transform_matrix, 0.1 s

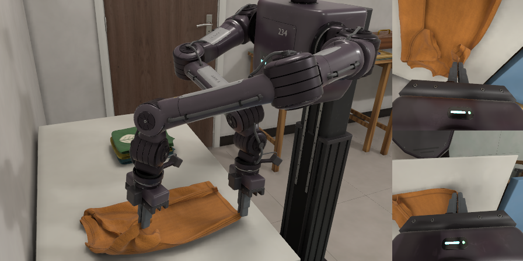R 321 181 49, 9 11 -99, 1 99 11, 2. L 597 167 97, 10 -8 -99, -29 95 -10, 2. Base. Camera 774 839 685, -38 -81 -44, -91 42 1
right matrix: -0.996 0.006 0.089 0.321 0.016 0.994 0.112 0.181 -0.088 0.113 -0.990 0.049; gripper: 0.002
left matrix: -0.952 -0.290 0.098 0.597 -0.298 0.951 -0.076 0.167 -0.071 -0.102 -0.992 0.097; gripper: 0.002
base: 0.000 0.000 0.000

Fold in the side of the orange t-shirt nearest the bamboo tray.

right matrix: -0.996 0.007 0.089 0.320 0.017 0.994 0.111 0.173 -0.088 0.112 -0.990 0.055; gripper: 0.001
left matrix: -0.923 -0.368 0.115 0.604 -0.379 0.922 -0.086 0.153 -0.074 -0.123 -0.990 0.102; gripper: 0.001
